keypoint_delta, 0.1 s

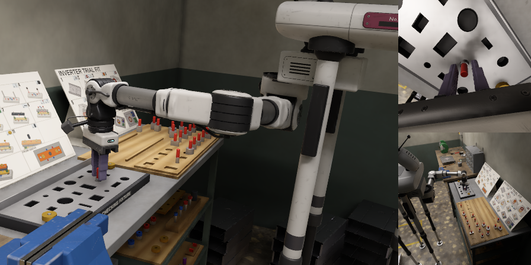R -233 388 980, 0 100 0, -66 0 75, 26. Camera 1294, 2 25 97, 100 -9 0

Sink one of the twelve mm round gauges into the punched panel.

R500492500
